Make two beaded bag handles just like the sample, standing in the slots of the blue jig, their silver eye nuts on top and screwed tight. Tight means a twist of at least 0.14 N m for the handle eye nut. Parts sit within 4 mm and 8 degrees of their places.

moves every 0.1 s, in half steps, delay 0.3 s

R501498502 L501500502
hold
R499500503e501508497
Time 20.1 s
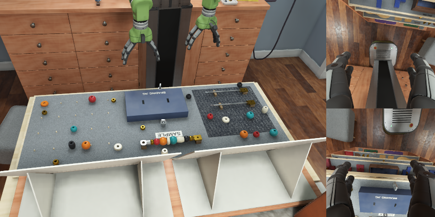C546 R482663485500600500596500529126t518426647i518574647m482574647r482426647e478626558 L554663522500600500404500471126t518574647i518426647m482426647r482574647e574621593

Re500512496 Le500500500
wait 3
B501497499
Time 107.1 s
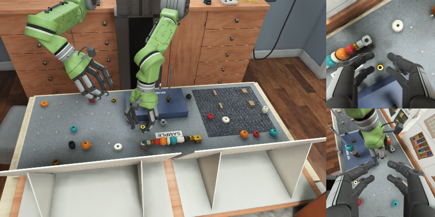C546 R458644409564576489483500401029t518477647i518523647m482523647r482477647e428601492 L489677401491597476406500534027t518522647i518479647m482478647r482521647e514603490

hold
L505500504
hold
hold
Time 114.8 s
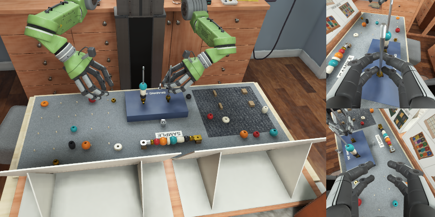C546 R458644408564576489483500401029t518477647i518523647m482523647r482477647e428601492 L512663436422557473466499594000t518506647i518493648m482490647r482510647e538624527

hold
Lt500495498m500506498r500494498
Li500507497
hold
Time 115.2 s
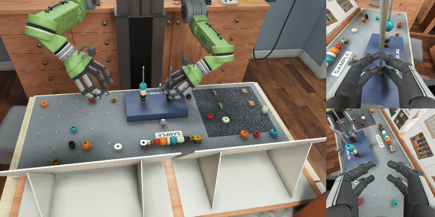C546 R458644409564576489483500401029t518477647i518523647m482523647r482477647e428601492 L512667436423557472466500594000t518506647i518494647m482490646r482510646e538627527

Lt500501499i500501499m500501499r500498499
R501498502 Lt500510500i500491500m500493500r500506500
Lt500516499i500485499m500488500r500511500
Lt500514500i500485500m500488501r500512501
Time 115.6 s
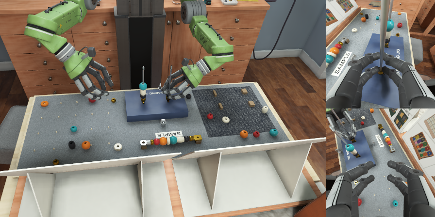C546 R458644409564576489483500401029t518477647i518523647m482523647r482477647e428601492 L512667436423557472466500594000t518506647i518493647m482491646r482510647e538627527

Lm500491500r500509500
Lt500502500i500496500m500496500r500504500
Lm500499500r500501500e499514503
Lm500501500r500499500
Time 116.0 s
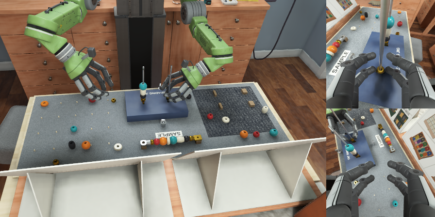C546 R458644408564576489483500401029t518477647i518523647m482523647r482477647e428601492 L512669436423557473466499594027t518522647i518479647m482479647r482522647e538627527

hold
Le500508500
hold
L504498502
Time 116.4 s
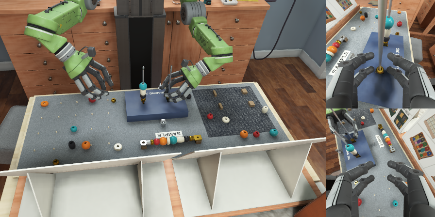C546 R458644409564576489483500401029t518477647i518523647m482523647r482477647e428601492 L512669437423557472466499594028t518522647i518478646m482478646r482522647e538628528

L522496510
L542492517
L555490519501502497500
L555488512501508495500
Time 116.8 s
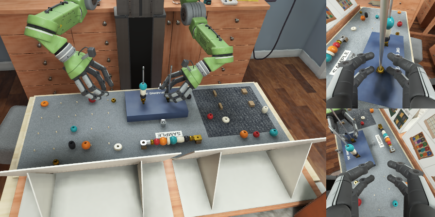C546 R458644408564576489483500401029t518477647i518523647m482523647r482477647e428601492 L514668437423557472466499594028t518522647i518478646m482478646r482522647e538628528

L537488492504516486500
L513488474505524481500
L499486463505528476500
L499486463504528475500
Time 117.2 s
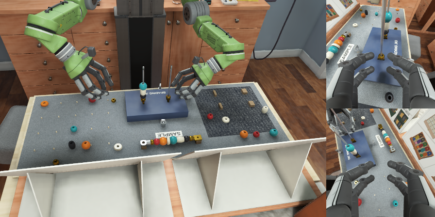C546 R458644409564576489483500401029t518477647i518523647m482523647r482477647e428601492 L525666439424561477471500596028t518522646i518478646m482478646r482522647e542625524

L500486465504526475500
L501486467502526476500
L501486467499526475500
L502486468499526475500
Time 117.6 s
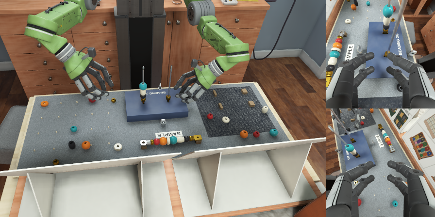C546 R458644408564576489483500401029t518477647i518523647m482523647r482477647e428601492 L525665431433574494491500600028t518522646i518478646m482478646r482522647e544618509

L501486469498526476500
L500488468495528475500
L500488468495528475500
L502488471493526476500
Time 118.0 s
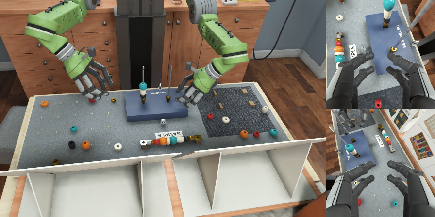C546 R458644409564576489483500401029t518477647i518523647m482523647r482477647e428601492 L526662424447584506511499599028t518522646i518478646m482478646r482522647e543610496

L502488476493522481500
L502490483494518485500
L502494492497510490500
hold
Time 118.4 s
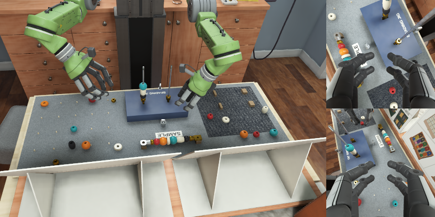C546 R458644408564576489483500401029t518477647i518523647m482523647r482477647e428601492 L526661417463592512530500595028t518522646i518478646m482478646r482522647e539604487

hold
hold
L497498502497488499500
L491498501498478497500
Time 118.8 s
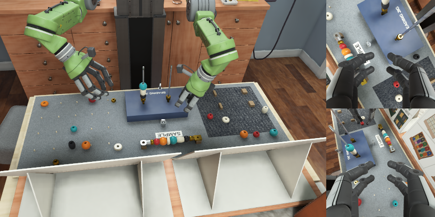C546 R458644409564576489483500401029t518477647i518523647m482523647r482477647e428601492 L527660416468594512535499594028t518522646i518478646m482478646r482522647e538603485

L487500498499470494500
L486498496498464492500
L486498496498462492500
L485500497499462494500
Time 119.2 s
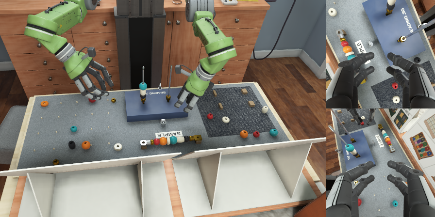C546 R458644409564576489483500401029t518477647i518523647m482523647r482477647e428601492 L525660415469595507521500598028t518522646i518478646m482478646r482522647e537605488

L485500497500462493500
L486500496500462493500
L488498495500462493500
L488498495500462493500
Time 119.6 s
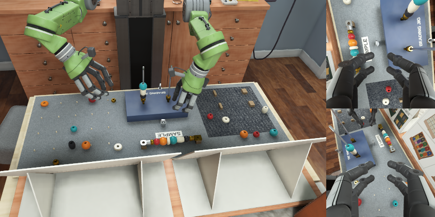C546 R458644409564576489483500401029t518477647i518523647m482523647r482477647e428601492 L522660414473596498493500600028t518522646i518478646m482478646r482522647e534608492

L488500495502462492500
L486500496502462492500
L488498495503462494500
L488498495503462494500
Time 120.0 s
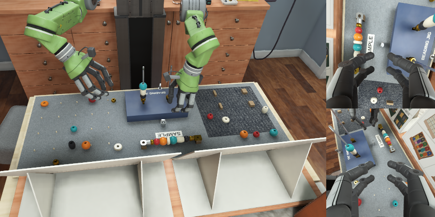C546 R458644409564576489483500401029t518477647i518523647m482523647r482477647e428601492 L520661412480598493465500594028t518522646i518478646m482478646r482522647e531608494

L491498496503462494500
L491500496503462494500
L491498496504462495500
L491498496506462494500
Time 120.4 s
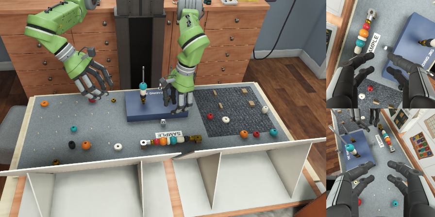C546 R458644409564576489483500401029t518477647i518523647m482523647r482477647e428601492 L517661410488599491440500580028t518522646i518478646m482478646r482522647e528607493

L491500496506462494500
L491500496504462495500
L492500498505464497500
L492498498507464496500
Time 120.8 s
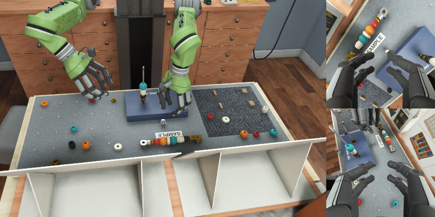C546 R458644409564576489483500401029t518477647i518523647m482523647r482477647e428601492 L515661409494600492420500560028t518522646i518478646m482478646r482522647e525603491

L494498497507462496500
L494498497506462499500
L495500499506468499500
L496498500503474498500
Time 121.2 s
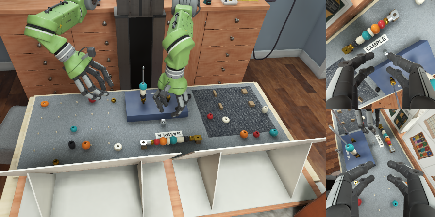C546 R458644409564576489483500401029t518477647i518523647m482523647r482477647e428601492 L513661408499600496406500535028t518522646i518478646m482478646r482522647e523599487

L499498503502486499500
hold
hold
hold
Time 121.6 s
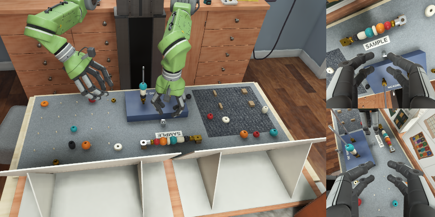C546 R458644408564576489483500401029t518477647i518523647m482523647r482477647e428601492 L512661407500600500401500517028t518522646i518478646m482478646r482522647e522596484

R509510488500506496500t500496500i500504500m500504500r500496500 L506498506492508502500t500504500i500496500m500496500r500504500
R517524469497512488500 L512498509486516504500
R523536456494518482500 L518500515481522507500m500497500r500503500
R528542449492522479500 L521498516479526508500
R531546445491524477500 L523500516477528509500
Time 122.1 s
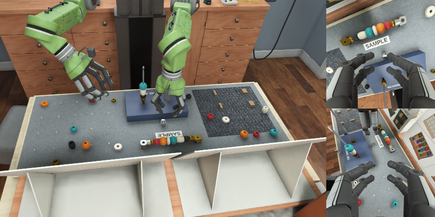C546 R459646406565575487480501402033t518475647i518524647m482525647r482476647e428603491 L513661407499600496402500521031t518524647i518477646m482476646r482524647e523599488

R531548445490524478500 L523500516476528510500
R531550445488524479500 L524500518477528511500
R530552448488522479500 L523500519478528510500
R525560455489520481500 L524500521479528512500
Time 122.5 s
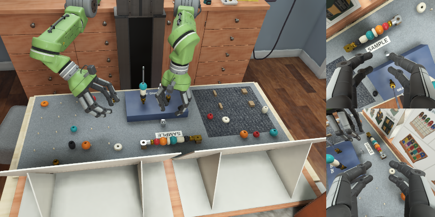C546 R465654395573563474466501406037t518473647i518527647m482527647r482473647e428609487 L517661410491598481408499539035t518526647i518474646m482474646r482526647e528609500

R520566463491518484500 L523502524480530514500
R511564480493512492500 L523502528480530517500
R504554495 L522502534481528518500
R502530503 L522500538482528517500
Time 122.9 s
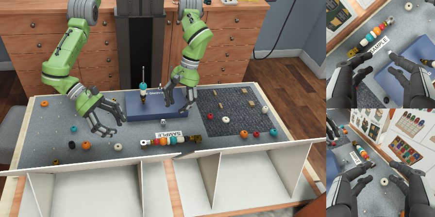C546 R471666383577550460454501411037t518473647i518527647m482527647r482473647e429616483 L521661413478592468418500557035t518526647i518474646m482474646r482526647e533616511

R500510504 L521500541483528519500
L522502545484528521500
L521502548486528520500
L520502551486528520500
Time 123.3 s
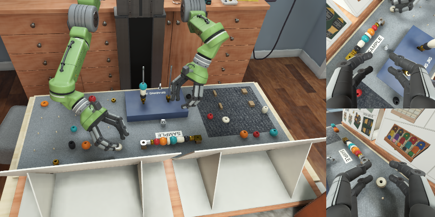C546 R472676381577547456451500413037t518473647i518527647m482527647r482473647e429618481 L525661420460583462432500574036t518526647i518474646m482474646r482526647e537621520

L521504555487530521500
L520504558490530522500
L520504558491530524500
L520504558491528524500
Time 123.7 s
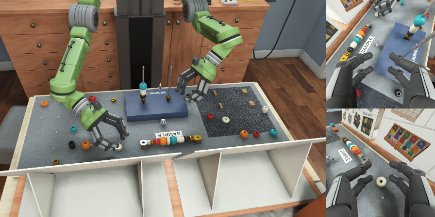C546 R472676382576547456450500413037t518473647i518527647m482527647r482473647e429618481 L529661430441572464449501586036t518526647i518474646m482474646r482526647e540624526

L519508556493528525500
L518520554495528524500
L516536548496526521500
L509550532498518513500
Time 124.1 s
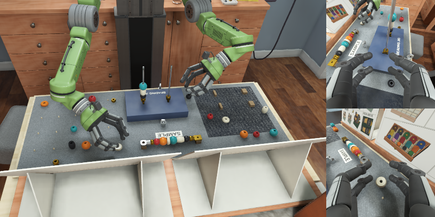C546 R472676381576547456450500413037t518473647i518527647m482527647r482473647e429618481 L533662442423557473467501595036t518526647i518474646m482474646r482526647e544623527

L504556514
L499538505
Le500534500
L499500503
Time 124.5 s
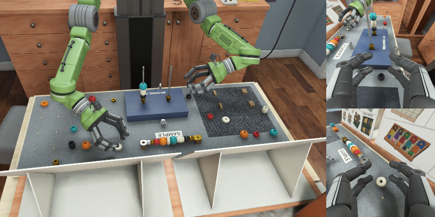C546 R472676381576547456450500413037t518473647i518527647m482527647r482473647e429618481 L535670451413546484482501598036t518526647i518474646m482474646r482526647e549625524

hold
Rt500503500i500497500m500497500r500503500 L499500503t500497500i500502500m500503500r500497500
R498508501t500505500i500495500m500495500r500505500 L498512501t500495500i500505500m500505500r500495500
R497518502t500505500i500495500m500495500 L498524501502500499500r500495500
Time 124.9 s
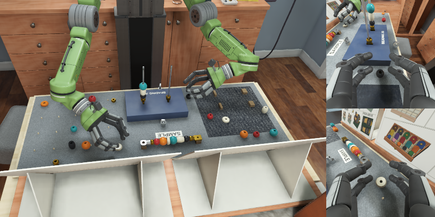C546 R472676382576547456450500413037t518473647i518527647m482527647r482473647e429618481 L536673451413547484483500598036t518526647i518474646m482474646r482526647e549626524

R498524504t500505500i500495500m500495500r500505500 L498532501t500495500i500505500m500505500r500495500
R498522504t500505500i500495500m500495500r500505500 L499530503t500495500i500505500m500505500r500495500
R499512503t500505500i500495500m500495500r500505500 L499518503t500495500i500505500m500505500r500495500
R499504503502502499500t500505500i500494500m500499500r500501500 Lt500495500i500505500m500505500r500495500
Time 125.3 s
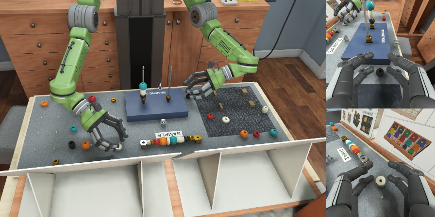C546 R471679382576547456450500413028t518478647i518522647m482523647r482477647e429619480 L535677451413547485483500598027t518521646i518478646m482479646r482521647e549628523

Rt500505500i500494500 Lt500495500i500505500m500499500r500499500
R499502503500500500500t500505500i500494500 Lt500495500i500505500m500499499
Rt500505500i500494500 Lt500495500i500505500m500500499r500500499
Rt500505500i500494500 Lt500495500i500505500
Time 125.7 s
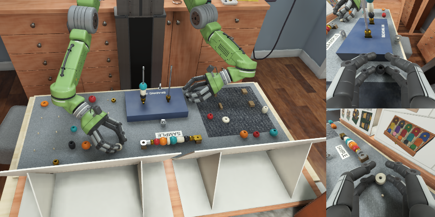C546 R471681381576547456450500414016t518484647i518516647m482520647r482479647e429619479 L535680451413547485483500598015t518515646i518484646m482482647r482518647e549628523

Rt500505500i500494500r500501500 Lt500495500i500505500m500500501
Rt500505500i500494500 Lt500495500i500505500m500499500
Rt500501499i500498499m500498499r500503499 Li500505500
Rt500503498i500494497m500492498r500508498 Lt500499499i500502499m500504499r500497499
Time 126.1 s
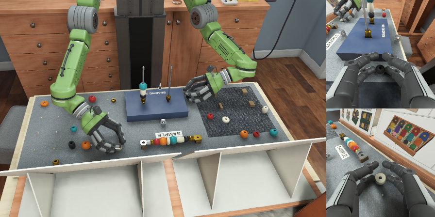C546 R471681381576547456450500413003t518491647i518510647m482520647r482478647e429619479 L535680451413547485482500598003t518508647i518490647m482481646r482518647e549628523

Rt500506496i500490494m500487496r500513496 Lt500495497i500508496m500510497r500491497
Rt500508496i500488494m500486495r500515495 Lt500498500i500504499m500502500r500498500
Rt500501499i500497498m500495498r500506498 Lt500497499i500505498m500503499r500497499
Rt500501500i500498499 Lt500497499i500506498m500504499r500496499
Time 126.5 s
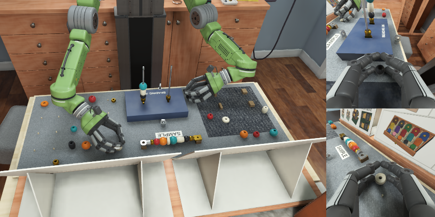C546 R471681381576547456450500413000t518493646i518506646m482519647r482479647e429619479 L535680451413547485482500598000t518506647i518492647m482481646r482517646e549628523

hold
Ri500497499m500495499
hold
hold
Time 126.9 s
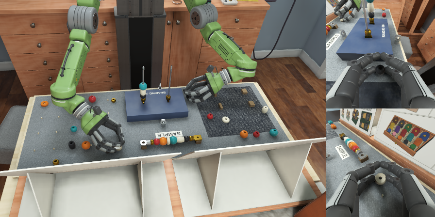C546 R471681381576547456450500413000t518493646i518506646m482519647r482479646e429619479 L535680451413547485482500598000t518506647i518493647m482482646r482517646e549628523

hold
L497498499
Li500505498
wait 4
Li500504498
Lt500498498
hold
L498496501
L498472501
L498444501
L491420496500496500500
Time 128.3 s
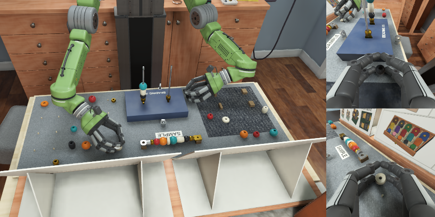C546 R471681381576547456450500413000t518493646i518506646m482519647r482479646e429619479 L535680451413547485482500598000t518506646i518493646m482482646r482517646e549628523

L482406492501494502500
L475396489501492502500
L471392487499490503500
L470392485499490503500
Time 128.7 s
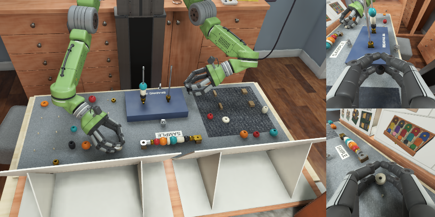C546 R471681381576547456450500413000t518493646i518506646m482519647r482479646e429619479 L533665450414548482480500598000t518506646i518493646m482482646r482517646e547624526

L470394485499490503500
L468398484500490500500
L463402480500490500500e489482497
L449422472499492503500
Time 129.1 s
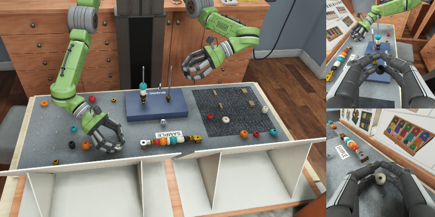C546 R471681381576547456450500413000t518493646i518506646m482519647r482479646e429619479 L527642446415547475472500596000t518506646i518493646m482482646r482517646e543618529

L439448466499494503500
L436478465
L443502470
L467508482
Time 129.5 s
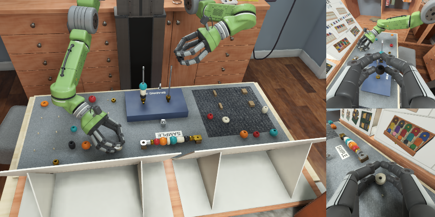C546 R471681381576547456450500413000t518493646i518506646m482519647r482479646e429619479 L517626440417547470466499594000t518506646i518493646m482482646r482517646e540615528

L490504494
hold
Lt500498499
hold
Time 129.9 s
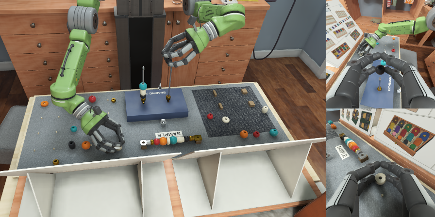C546 R471681381576547456450500413000t518493646i518506646m482519647r482479646e429619479 L509626435417547470466499594000t518506646i518493646m482482646r482517646e539616526

hold
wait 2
L511508507
L520516511
L517520509
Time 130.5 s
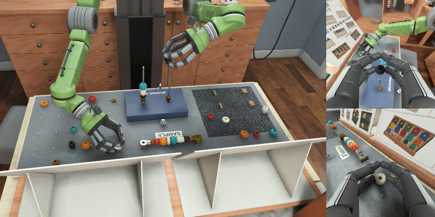C546 R471681381576547456450500413000t518493646i518506646m482519647r482479646e429619479 L509626435417547470466500594000t518507646i518494646m482482646r482517646e539616526

L506522503
L499538503
L499556503
L499576503
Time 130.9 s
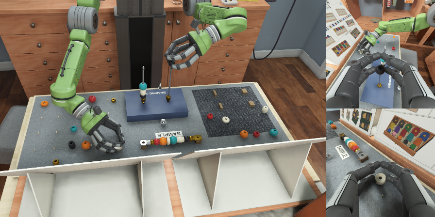C546 R471681381576547456450500413000t518493646i518506646m482519647r482479646e429619479 L513630437417547470466500594000t518507646i518494646m482482646r482517646e539617527

L498590501
L498598501
L501596502
L501584502
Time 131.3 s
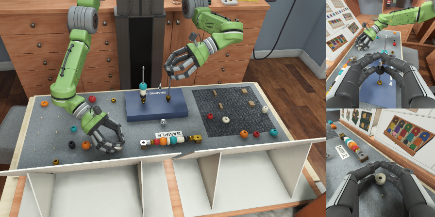C546 R471681381576547456450500413000t518493646i518506646m482519647r482479646e429619479 L512646437417547470466500594000t518507646i518494646m482482646r482517646e539622528

L499568503
L499540503
hold
hold
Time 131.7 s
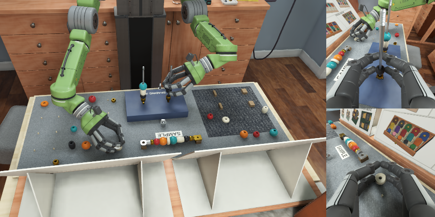C546 R471681381576547456450500413000t518493646i518506646m482519647r482479646e429619479 L512664437417547470466499594000t518507646i518494646m482482646r482517646e539627528

hold
hold
hold
hold
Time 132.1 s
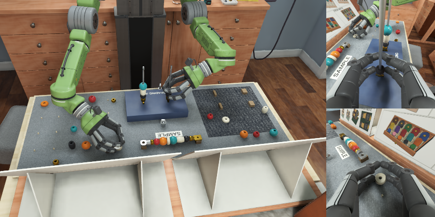C546 R471681381576547456450500413000t518493646i518506646m482519647r482479646e429619479 L512666437417547470466500594000t518507646i518494646m482482646r482517646e539628528

hold
R500478504 Li500503499m500503499
R502452508500498500500 Lt500504500i500496500m500501499r500499499
R509430520500492500500 Lt500514501i500486501m500496500r500505500
R516422535500486500500 Lt500519500i500481500m500493500r500508500
R522418550500482500500 Li500484500m500493500r500508500
